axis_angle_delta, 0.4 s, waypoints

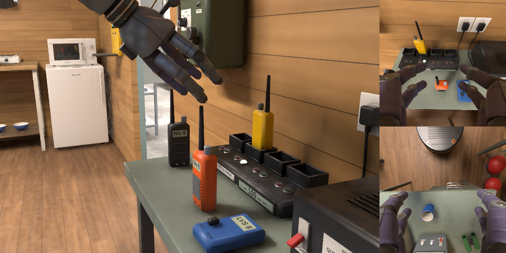R 617 17 282, 0 0 -100, 0 100 0, 151, tips 22 -87 176, 22 87 176, -22 87 176, -22 -87 176. L 611 663 269, 0 72 -69, 100 0 0, 75, tips 22 47 176, 22 -47 176, -22 -47 176, -22 47 176. Camera 1254 396 364, -90 35 -25, 37 93 -1

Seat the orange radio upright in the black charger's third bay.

right position: 0.0 0.0 0.0
left position: -0.4 1.1 -14.5; rotation: 0.25 0.94 -0.25 0.1; gripper: 7.6; thumb: 0.0 0.0 0.0; index: 0.0 0.0 0.0; middle: 0.0 0.0 0.0; ring: 0.0 0.0 0.0
